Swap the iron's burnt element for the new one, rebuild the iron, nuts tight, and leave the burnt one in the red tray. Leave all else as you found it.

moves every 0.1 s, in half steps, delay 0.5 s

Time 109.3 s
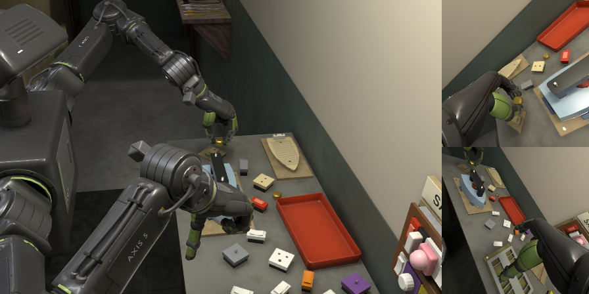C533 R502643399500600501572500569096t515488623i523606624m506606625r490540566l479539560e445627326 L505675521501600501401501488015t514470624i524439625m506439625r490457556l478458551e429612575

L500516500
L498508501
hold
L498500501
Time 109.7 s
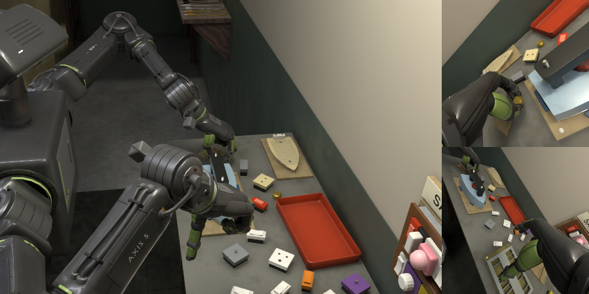C533 R502643398500600501572500569096t515488623i523606624m506606625r490540566l479539560e445627326 L505688521500600501401501488015t515470624i524439625m506439625r490457556l478458551e432618576

hold
R499500503500502500500 Lt501489497i499506498m499505498
R503506507500506500500 Lt500496499i500502499m500502499
R507514516499508498500 L500498500t500501500i500499500m500499500
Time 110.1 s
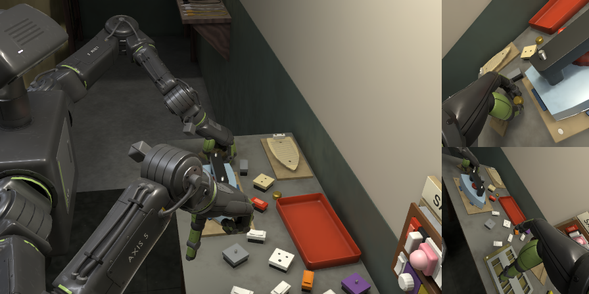C533 R502643398500600500572500569096t515488623i523606624m506606625r490540566l479539560e445627326 L505691521501600501401501488015t515470624i524439625m506439625r490457556l478458551e433621576

R515528530499514498500 L500496500t500503500i500497500m501497500
R522540541500522500500 L498494501t500505500i500495500m500495500
R525544546500524500500 L498484501t500509500i500489500m500489500r500502504l501502503
R524542544499524498500 L501470502t500506500i499492500m500492500r500501504l501503505
R516532532499518498500 L500446500t500503500r500502507l500501503
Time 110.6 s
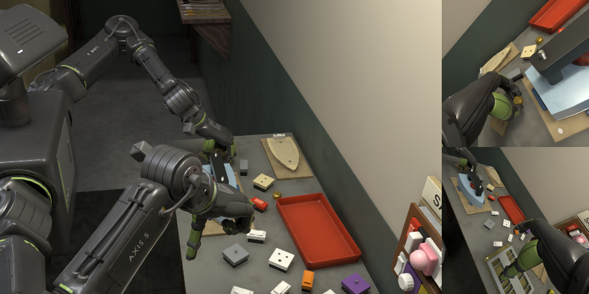C533 R503644399500600500574500567096t515488623i523606624m506606625r490540566l479539560e446627326 L505691521501600501401501488017t515470624i524439625m506439625r490457556l478458551e433621576

R509520520499512498500 L498424501l501502503
R502508510 L497408497r500500503l501502503e481462495
Re498494501 L499400492r500500502e485456491
L499410472r500500502l500500502e503456481
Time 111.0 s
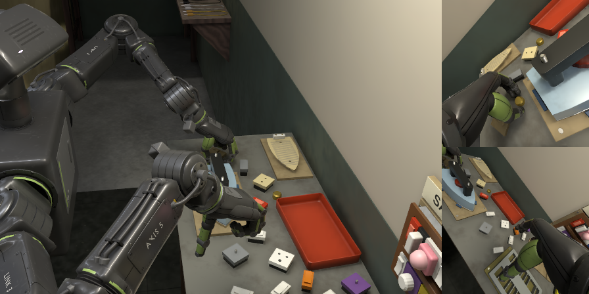C533 R509654409500600500585500553096t515488623i523606624m506606625r490540566l479539560e454624330 L505688521501600501401501488035t515478624i524429625m506429625r490459559l478460553e432620576

L499428452500498500500r500500502e520454471
L498456426e540452456
L499478409498496501500r500500501l500499501
L498490400501496502500
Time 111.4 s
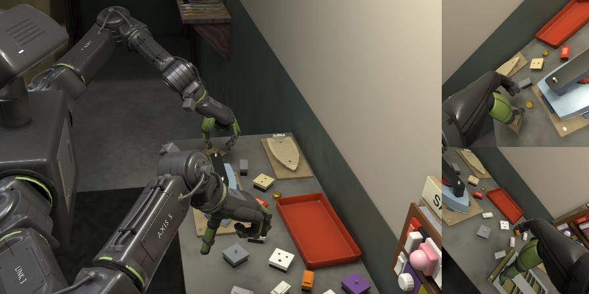C533 R510657412501600499588500548096t515488623i523606624m506606625r490540566l479539560e456623332 L504671520501600500401501488036t515479624i523428625m506428625r490459563l479462557e429615576

L496498401501496502500
L497504418500496500500e549472437
R498498501 L498508440e535480450
L496514467
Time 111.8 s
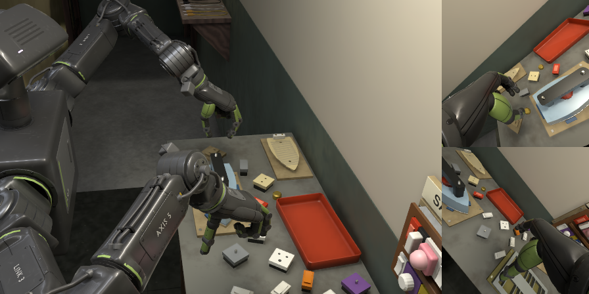C533 R510657412501600499588499548096t515488623i523606624m506606625r490540566l479539560e456622332 L504658505501600500401501486036t515479624i523428625m506428625r490459566l479462559e436603566

L496520486
L497514499
hold
hold
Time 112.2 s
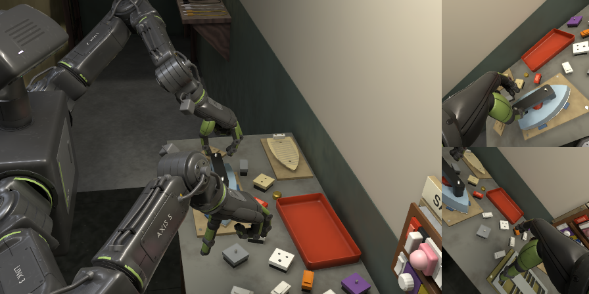C533 R510657412501600499587499548096t515488623i523606624m506606625r490540566l479539560e456622332 L504659487500600500401500484036t515479624i523428625m506428625r490460566l478461559e446597555

hold
L501510502t500504500i500495500m500495500
L501522502
L499528503
